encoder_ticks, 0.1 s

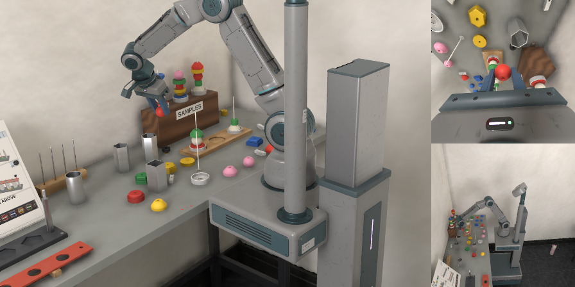R joints -18 25 -2 100 -28 61 -67, 558 51 183, 7 -42 -91, 99 14 1, 35. Torso joints 499. Base. Camera -843 1127 789, 67 -63 -39, -70 -71 -5
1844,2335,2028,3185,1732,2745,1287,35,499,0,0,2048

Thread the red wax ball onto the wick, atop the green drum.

1900,2307,2011,3224,1722,2706,1231,0,499,0,0,2048
